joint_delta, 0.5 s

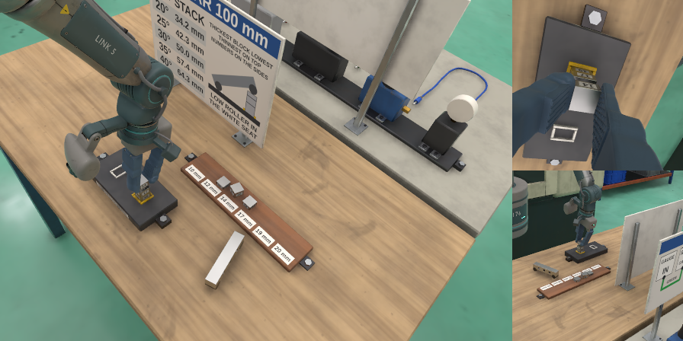R joints 3 51 95 3 44 -81, 569 -19 84, -18 5 -98, -95 24 19, 23. Torso joints 320. Camera 246 -391 742, 59 22 -78, 49 -86 12

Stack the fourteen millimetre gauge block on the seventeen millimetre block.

R500509497501495499477
